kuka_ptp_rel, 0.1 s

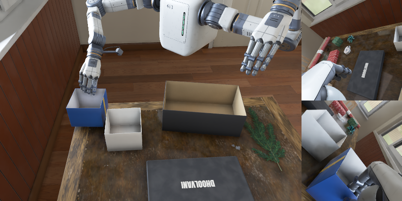R joints 76 51 -92 104 45 -33 25, 530 -98 101, 34 1 -94, 66 70 25, 0, tips 16 36 124, 23 49 125, 4 49 125, -13 49 122, -27 49 110. L joints -51 81 105 103 94 -106 5, 300 439 362, 0 0 -100, -100 0 0, 96, tips 15 12 123, 21 -106 124, 4 -106 125, -13 -107 122, -28 -104 102. Torso joints 507. Camera 960 618 732, -57 -51 -65, -66 75 0

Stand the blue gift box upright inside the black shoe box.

R: PTP_REL {A1 2.79, A2 0.51, A3 0.70, A4 1.30, A5 3.65, A6 -2.24, A7 -1.47}
R: GRIP(0.1)
